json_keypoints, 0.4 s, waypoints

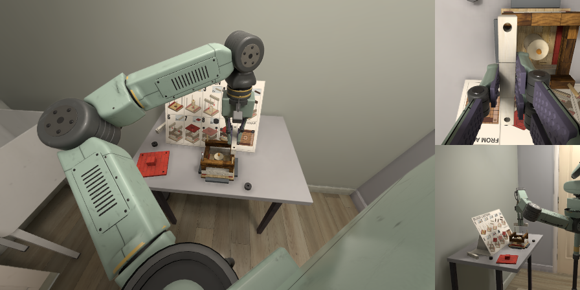R 522 -275 995, 0 0 -100, 59 80 0, 15. Base. Head -30 45. Camera 226 -40 1329, 61 -35 -71, -50 -87 0
{"arm": {"points": [521.9, -274.6, 1114.9, 511.2, -289.2, 994.9, 532.0, -261.0, 994.8]}, "base": [0.0, 0.0, 0.000], "head": [-0.522, 0.787]}

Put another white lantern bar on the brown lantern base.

{"arm": {"points": [522.9, -274.9, 1110.5, 513.8, -287.0, 990.6, 531.3, -263.3, 990.5]}, "head": [-0.520, 0.786]}
